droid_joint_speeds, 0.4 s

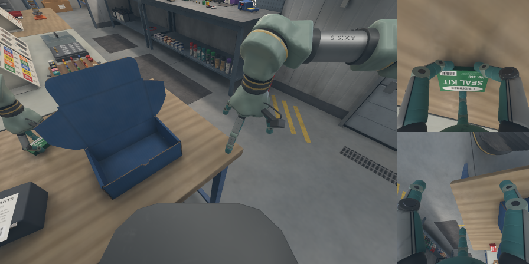R joints 111 33 -96 115 -111 105 140, 445 -124 149, 10 -1 -99, 5 100 0, 142, tips 0 -82 147, 71 41 147, -71 41 147. L joints 90 65 -96 62 -119 102 153, 504 578 15, 0 0 -100, -99 -14 0, 59, tips 0 32 145, 27 -12 145, -44 -25 147. Torso joints 253. Base. Head 0 46. Camera 106 2 489, 69 0 -72, 0 -100 0

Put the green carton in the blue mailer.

[0.00, 0.01, 0.00, 0.01, 0.00, 0.00, 0.00, 0.00, 0.000, 0.000, 0.000, 0.000, 0.000, 0.000, 0.000, 0.000, 0.000, 0.28, 0.12, -0.09, 0.29, -0.17, 0.31, -0.07, 0.69, 0.000, 0.000, 0.000, -0.003, 0.008, -0.002, 0.002, 0.000, -0.002, 0.000, 0.000, 0.000, 0.000, 0.00, 0.00]
